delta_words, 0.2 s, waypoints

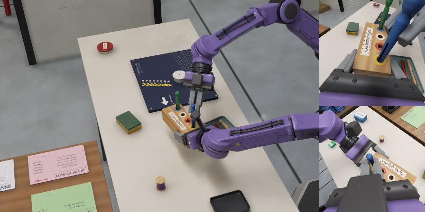R 58 1153 1318, -21 68 -71, -95 1 30, 11. L 36 1241 1310, -41 47 78, 89 1 46, 74. Camera 1345, -3 65 76, 100 5 0

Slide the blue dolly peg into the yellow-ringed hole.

R right 1 down 6 close 11 L up 1 tipaway 0 close 10
